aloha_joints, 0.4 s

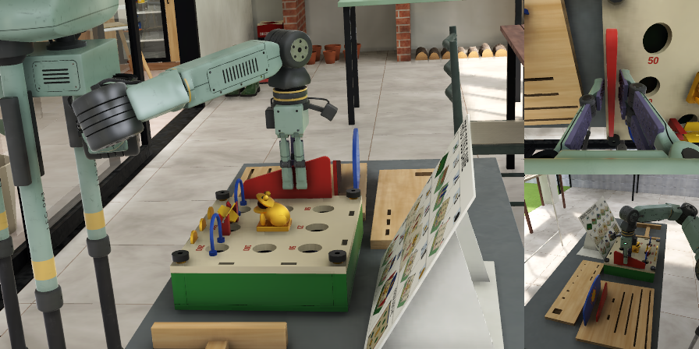R joints 74 105 -72 118 -68 98 48, 615 -81 122, 0 0 -100, 0 -100 0, 20. Torso joints 564. Base. Camera 876 -1640 611, -20 94 -29, 98 18 -7
[1.295, 1.836, -1.265, 2.063, -1.189, 1.703, 0.836, 0.17, 0.564, 0.000, 0.000, 0.000]

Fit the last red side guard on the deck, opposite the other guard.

[1.293, 1.860, -1.232, 2.038, -1.155, 1.726, 0.829, 0.17, 0.564, 0.000, 0.000, 0.000]
